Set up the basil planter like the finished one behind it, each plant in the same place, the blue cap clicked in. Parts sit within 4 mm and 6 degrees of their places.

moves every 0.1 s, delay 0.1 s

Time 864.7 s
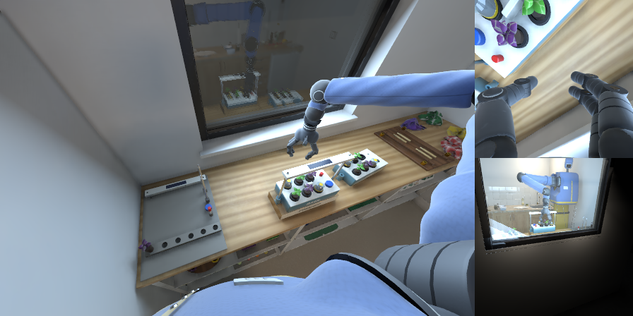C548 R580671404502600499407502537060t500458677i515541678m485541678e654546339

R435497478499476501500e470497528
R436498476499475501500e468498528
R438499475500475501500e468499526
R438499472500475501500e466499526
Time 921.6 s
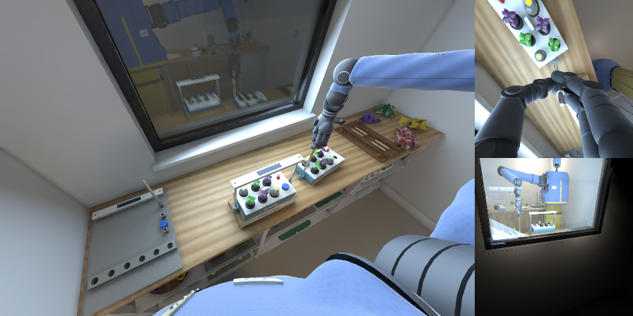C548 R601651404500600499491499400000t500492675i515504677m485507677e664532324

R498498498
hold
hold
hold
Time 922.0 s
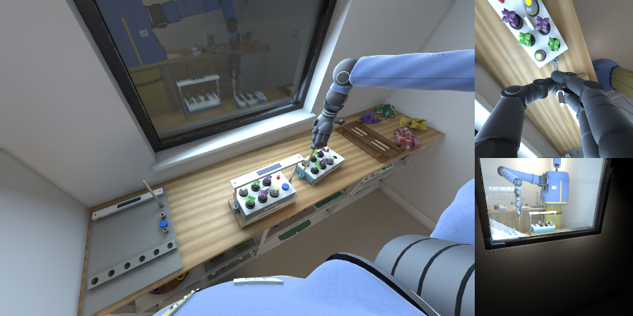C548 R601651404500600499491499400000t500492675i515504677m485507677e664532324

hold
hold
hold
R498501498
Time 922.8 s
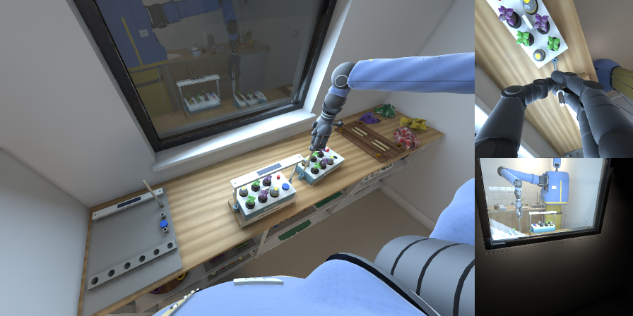C548 R600656404500600499491499400000t500492675i515504677m485507677e664533325

R498512498
R498509498
R498504498
R498501498
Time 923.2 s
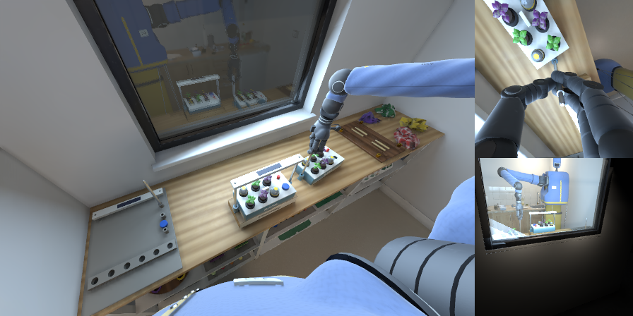C548 R600661403500600499491499400000t500492675i515504677m485507677e664535326

R499499498
hold
hold
hold
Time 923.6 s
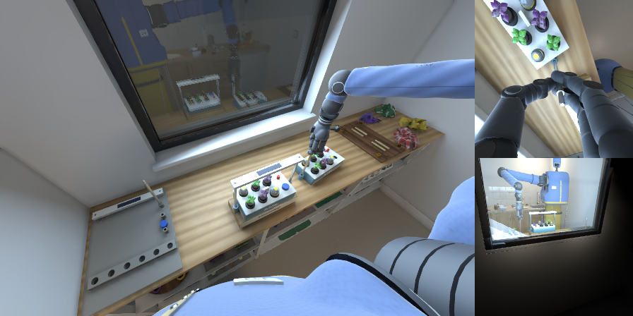C548 R600661403500600499491499400000t500492675i515504677m485507677e664535326

hold
hold
R499499498
R499500499
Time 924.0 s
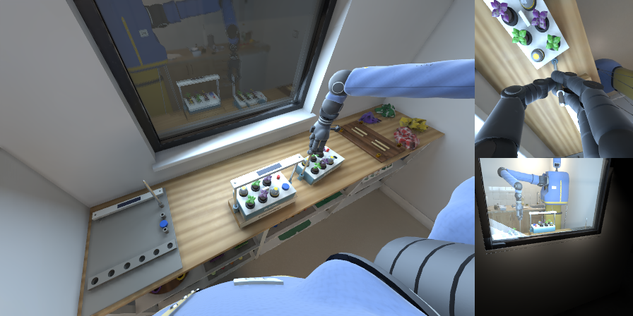C548 R600661403500600499491499400000t500492675i515504677m485507677e664535326

R499501499
R499501499
R499502499
R499502499
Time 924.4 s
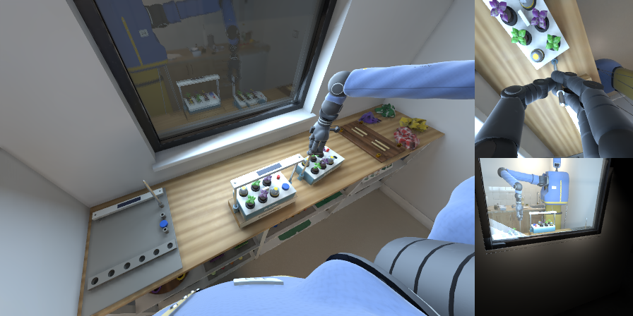C548 R600662403500600499491499400000t500492675i515504677m485507677e663536327

R499503499
R499502499
hold
R500499498
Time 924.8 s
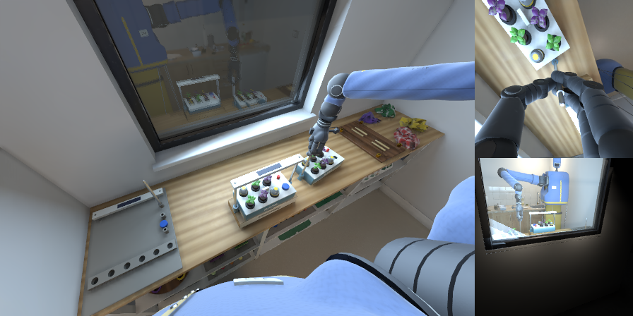C548 R600664404500600499491499400000t500492675i515504677m485507677e663536327

hold
R499498498
R499499499
R501504501
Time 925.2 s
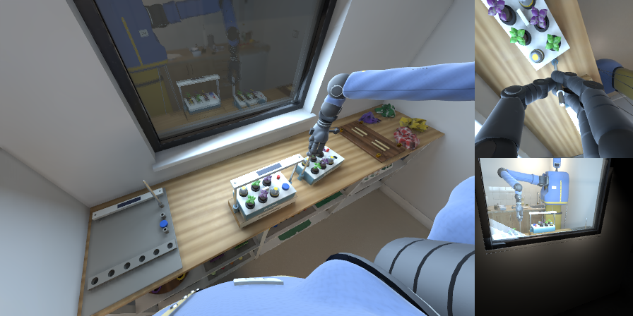C548 R600664404500600500491500400000t500492675i515504677m485507677e663536327

R503510502e501514502
R502512501e502517501
R501512499e502516501
R499509499e500510502
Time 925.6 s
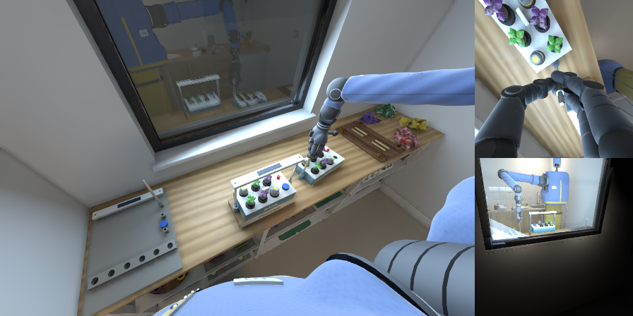C548 R601670404500600499491499400000t500492675i515504677m485507677e664542328

R499506498e499505502
R498502498t500499500i500503500m500502500
Rt500490501i500512501m500510501
Rt500484502i500518501m500516501
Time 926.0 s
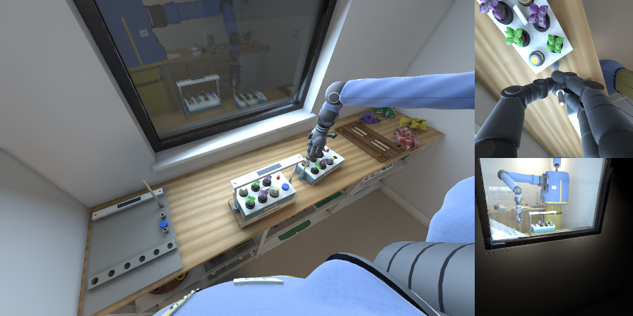C548 R601672404500600499491499400000t500491675i515507677m485509677e664543328

Rt500485502i500517501m500516501
Ri500515501m500513501
Rt500496500i500511501m500509501
Ri500504500m500503500
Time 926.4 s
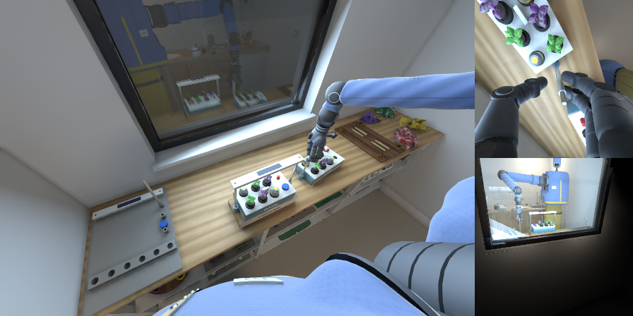C548 R601672404500600499491499400027t500476677i515526678m485526678e664543328

Ri500498500m500499500
Rm500497500
hold
hold
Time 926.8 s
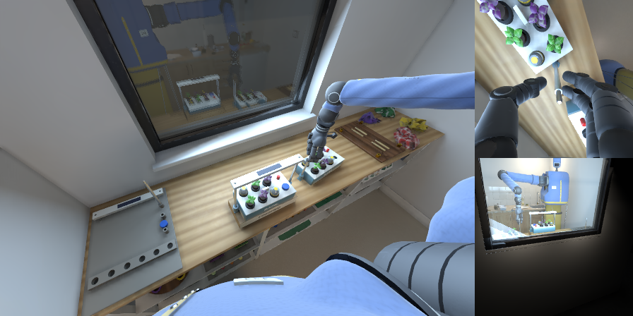C548 R601672404500600499491499400027t500475676i515524678m485524678e664543328

Ri500499500
hold
hold
hold
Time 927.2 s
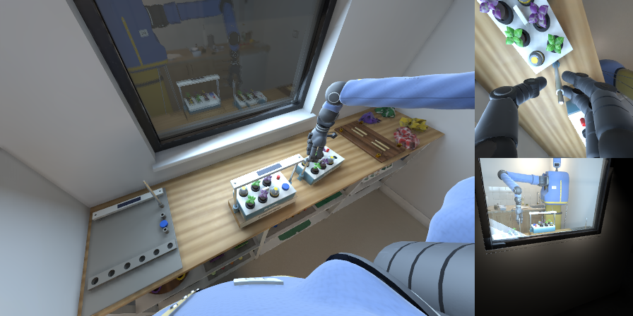C548 R601672404500600499491499400026t500475676i515524678m485524678e664543328

hold
hold
hold
hold
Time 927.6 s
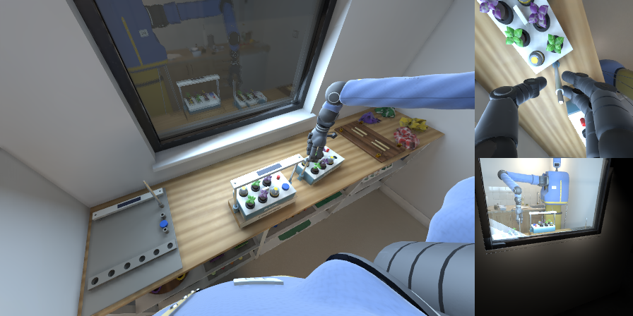C548 R601672404500600499491499400026t500475676i515524678m485524678e664543328

hold
hold
hold
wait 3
R499488499
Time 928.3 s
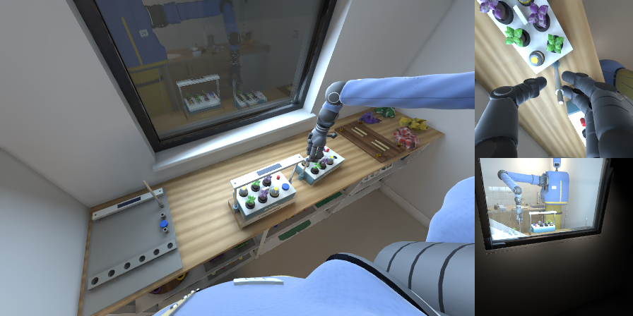C548 R601672404500600499491499400026t500475676i515524678m485524678e664543328

R499476499
R499466498
R497462498
R486462501e496487503
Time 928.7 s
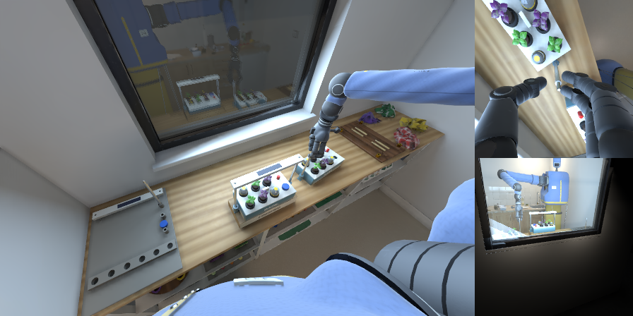C548 R601660404500600500491500400026t500475676i515524678m485524678e665540325

R472468504500501500500t500495500i500504500m500504500e486483514
R454480508500502499500t500490500i500510500m500510500
R441492510499503500500
R435501511499504500500e460494541
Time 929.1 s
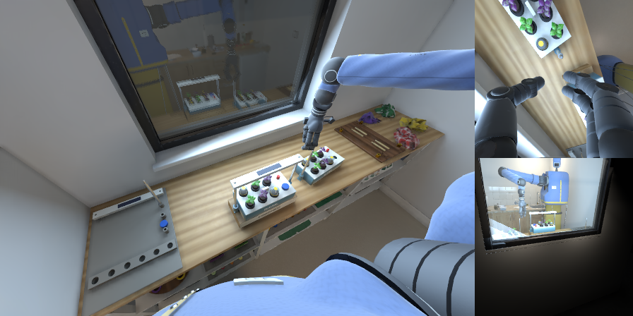C548 R583651408500600500489500401041t500467677i515531678m485531678e655534336

R435505510500504500500e459496539
R434506505500504500500e458499537
R434507500500505501500e458502534
R435509494501505501500e459505531
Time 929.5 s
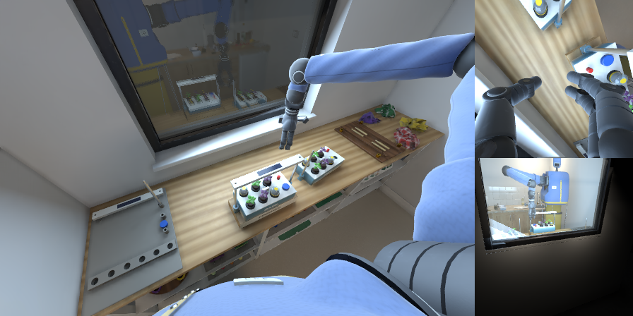C548 R555654411501600499482499402046t500465677i515533678m485534678e637531352

R436511489501505501500e461507528
R436512484500506501500e459509527
R438512479500507500500e459510525
R440512475501507500500e462513522
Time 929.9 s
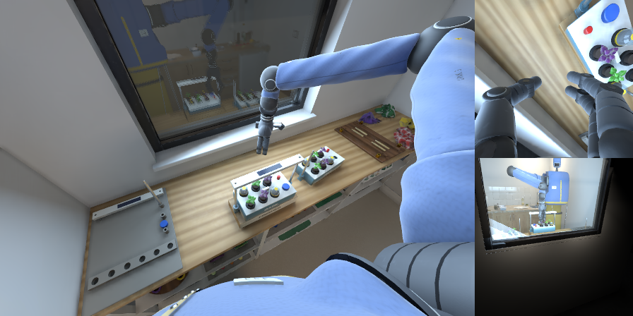C548 R528660405501600499473500404046t500465677i515533678m485534678e618534365

R441513471500507501500e462513520
R443513469500507501500e459514519
R444513466500507501500e457515518
R444514465500507501500e457515516
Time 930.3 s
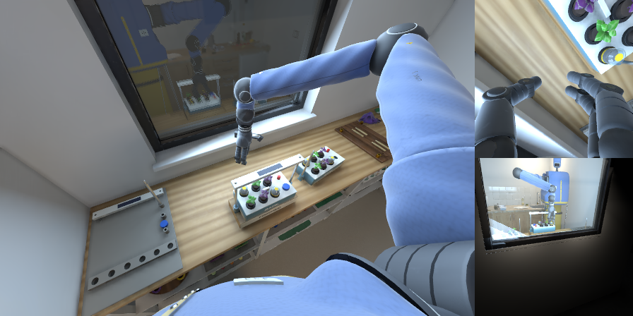C548 R503666393501600500463500407046t500465677i515533678m485534678e599539373

R445514464500507501500e453516515
R445514464500508500500e452517514
R446513465500508500500e450517512
R446515464500507500500e450519510
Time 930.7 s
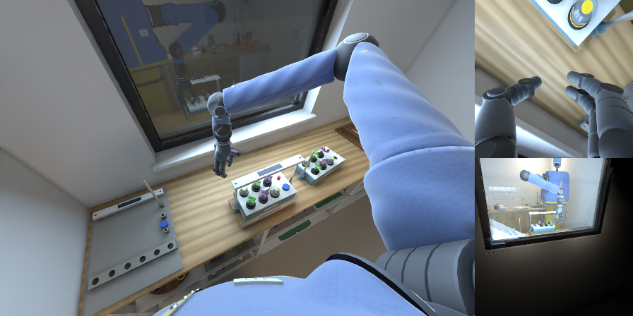C548 R480673378501600500452500412046t500465677i515533678m485534678e577545380

R445513464500507501500e449519507
R445516464500506501500e445522504
R445518465500506501500e445521502
R446520466500505501500
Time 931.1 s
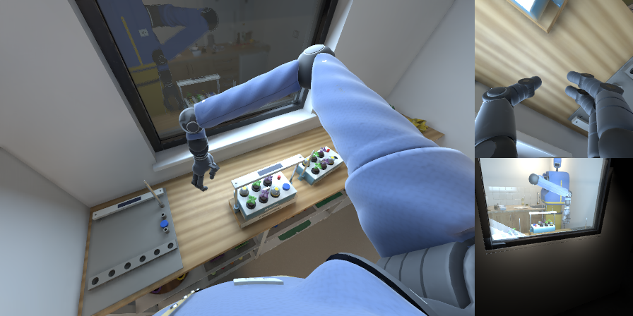C548 R456680363501600500444500417046t500465677i515533678m485534678e553553382

R448523465500505500500
R450525464500504500500
R451526465501504501500
R451528465501504501500e446528487
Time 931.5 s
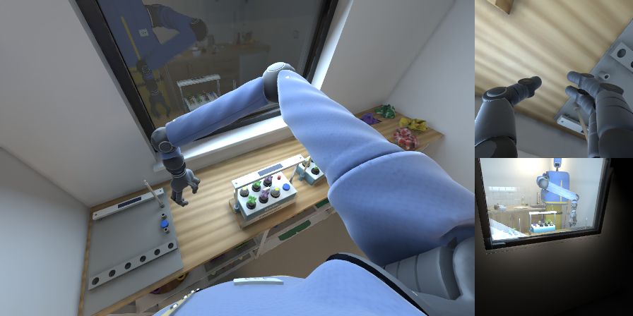C548 R435692349501600499438500422046t500465677i515533678m485534678e528565379

R452527466500503501500e449526485
R455525469500503501500e452525483
R460523472
R467519476500502501500
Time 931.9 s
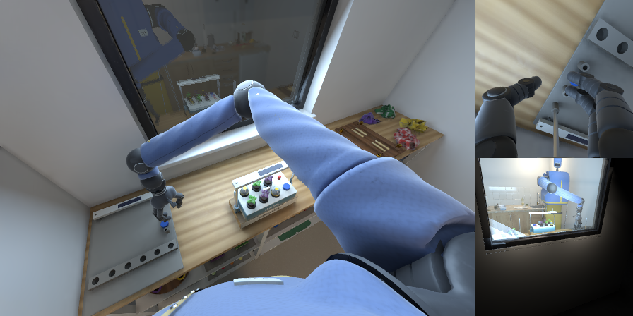C548 R416703336501600499435500424046t500465676i515533678m485534678e507576372

R474515481501502500500
R482511487
R489507491500501501500
R496503496
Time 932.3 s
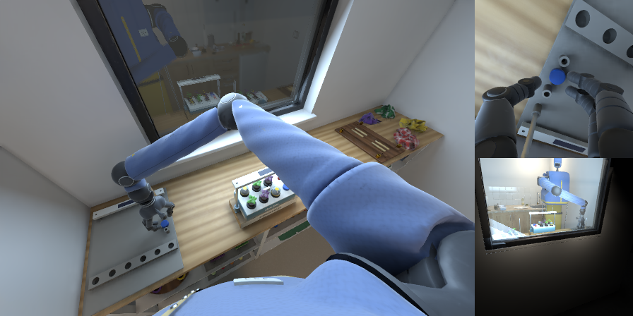C548 R407709330501600500433500426046t500465676i515534678m485534678e498581368

R499500498
hold
hold
hold
hold
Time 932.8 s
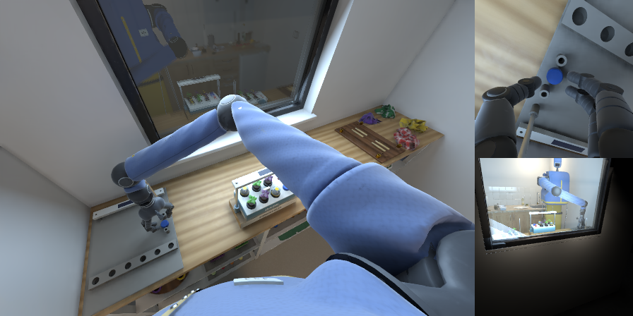C548 R407709330500600499433500426046t500465676i515534678m485534678e498581368

R501500500
hold
hold
hold
hold
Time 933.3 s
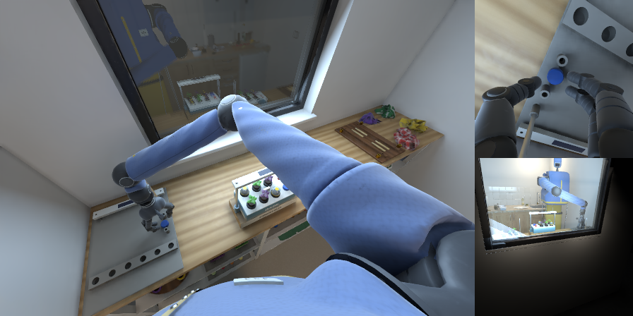C548 R407709330500600499433500426046t500465676i515534678m485534678e498582368

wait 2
R500505497
R500510496
R500512497
R499510499t500504500i500496500m500496500
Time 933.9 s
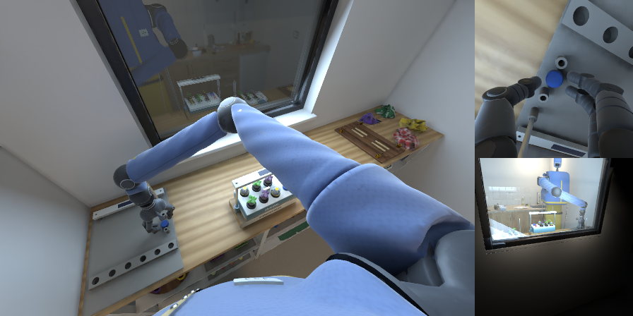C548 R407713329500600499433500426046t500465676i515534678m485534678e498584367

R499508500t500505500i500495500m500495500
R500505499i500495500m500495500
Rt500505500i500495500m500495500
R500500499t500505500i500495500m500495500
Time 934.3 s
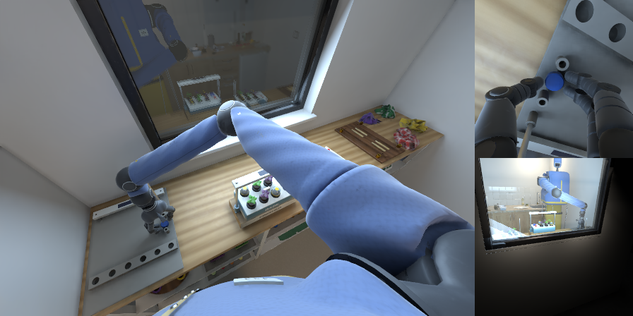C548 R407716330500600499433500426035t500470676i515528678m485529678e497586366

Rt500505500i500495500m500495500
Rt500505500i500495500m500495500
Rt500503499i500497499m500497499
Rt500510496i500492497m500492497
Rt500517493i500487495m500487495
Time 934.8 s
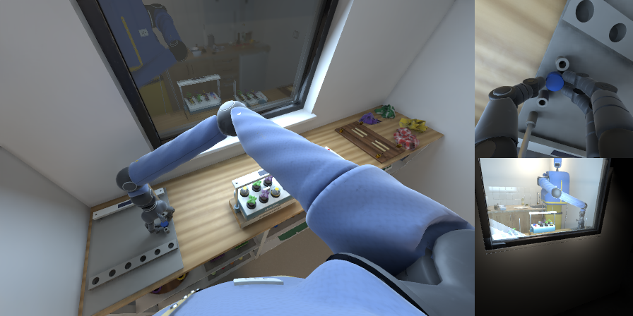C548 R407716330500600499433500426029t500473677i515525678m485525678e497586366

Rt500519492i500486495m500486495
R500497499t500519493m500486496
R501488499i500486496
R502478500e501485504
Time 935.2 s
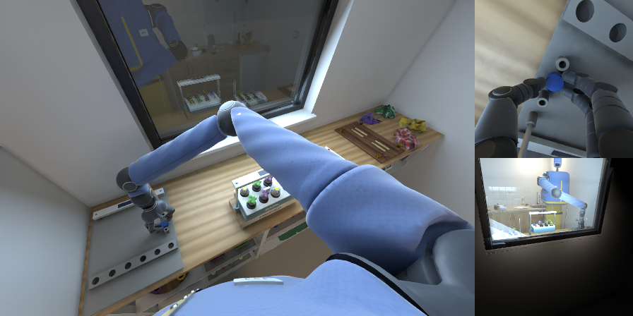C548 R407715330500600499433500426027t500475676i515524677m485524678e498585367

R505469503e505478507
R511463507500499500500
R522462515
R532465523500499500500
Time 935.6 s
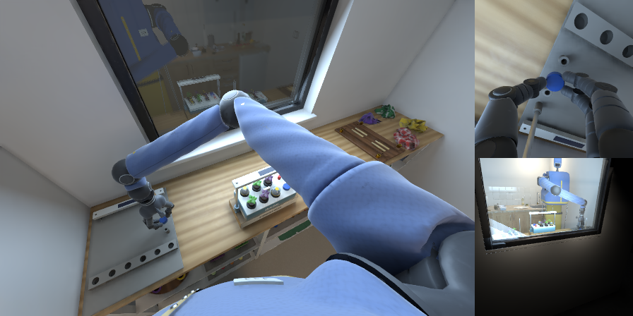C548 R411701332500600500433500425027t500475676i515524678m485525678e505574372

R543469529500498499500
R550474532500496499500e552474518
R553479534500496499500e557477516
R554483534499496499500e559482513
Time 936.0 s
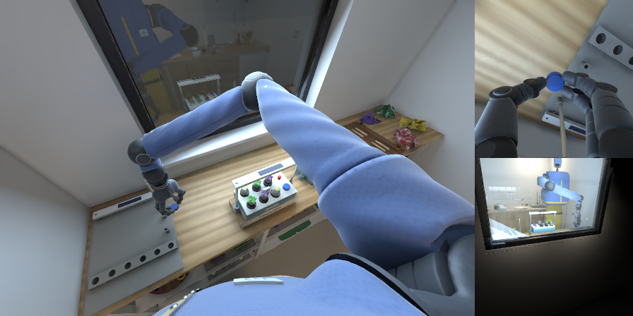C548 R429689345500600500437500423027t500475676i515524678m485525678e527563379

R554486534499496499500e561483511
R554487534500496500500e561483508
R554487534500496500500
R554486535500496499500
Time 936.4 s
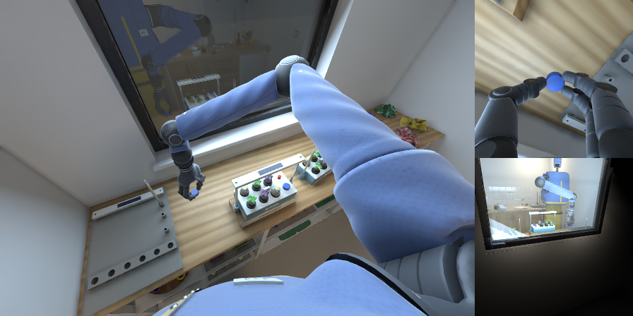C548 R453683360499600500441499419027t500475676i515524678m485525678e554556382

R555490533500496499500
R555489533500497499500e558486495
R556489533500497499500e556486492
R556489531500497499500e556487490
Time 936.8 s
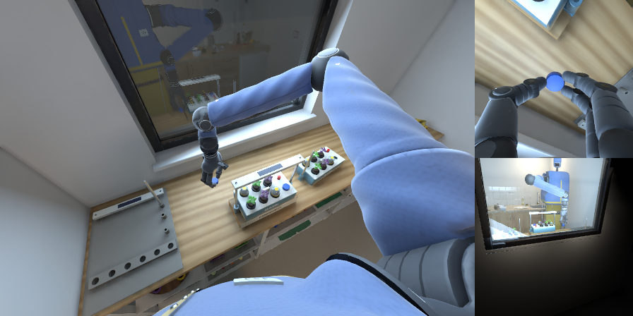C548 R477678375500600499446499416027t500475676i515524678m485525678e579550380

R557490531500497500500e555489487
R557490531501497500500
R558492529501497499500
R558490530500497499500
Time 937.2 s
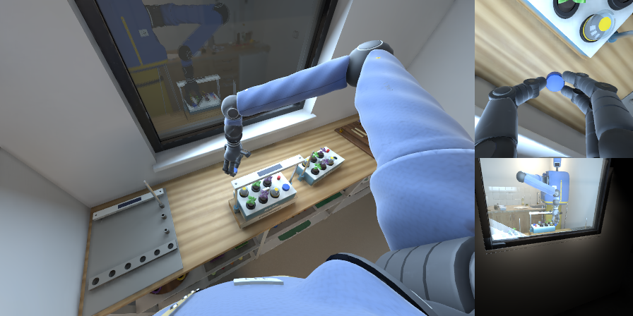C548 R503676389500600500450499413027t500475676i515524678m485525678e603546373

R557490529500497499500e544493481
R557491529500497499500e542492480
R557490529501497500500e539492479
R558491528501497500500
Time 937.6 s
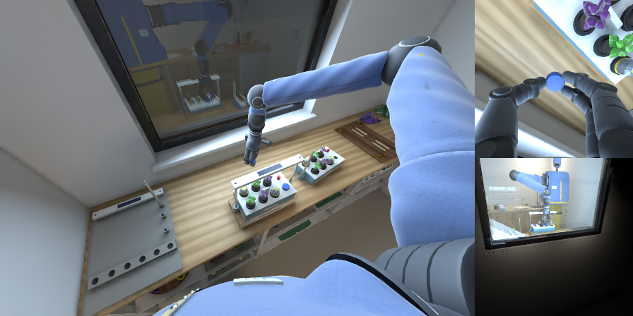C548 R528671402500600499454499411027t500475676i515524678m485525678e621541364

R559492527500497499500
R560493525500496499500
R560493524501495499500e529497480
R561495522501495499500e527497480
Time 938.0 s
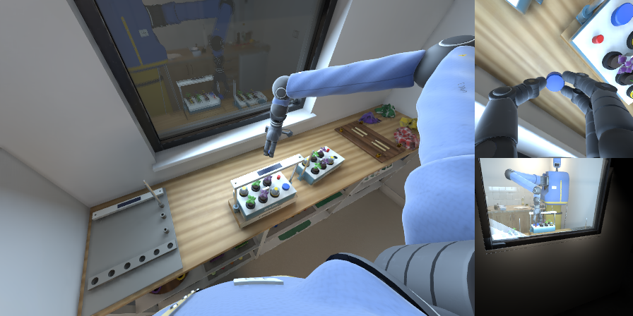C548 R554668414500600499459499409027t500475676i515524678m485525678e636540354

R562496521501495499500e526499480
R563497518500494499500e524502481
R563497517500493499500e522502482
R563500514501493499500e520504483
